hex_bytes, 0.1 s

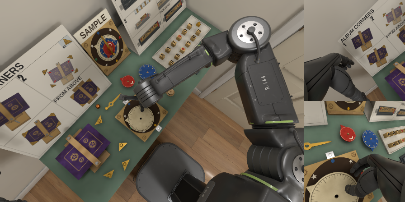R 12 627 153, -8 90 -44, 15 45 88, 29, tips 12 19 104, 20 60 105, 5 60 105, -8 34 56, -18 33 50. L -307 430 -105, 0 100 0, 79 0 -62, 81, tips 13 10 103, 18 -89 104, 3 -90 105, -11 -90 102, -24 -88 86. Base. Camera 685, 8 96 27, 100 -8 0

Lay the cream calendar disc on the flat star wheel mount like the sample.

7FF7E881C8147F8804A58800800800800800800800800800800800800800800800800800800800800800000800800800800800800800800800800800800800800800800800800
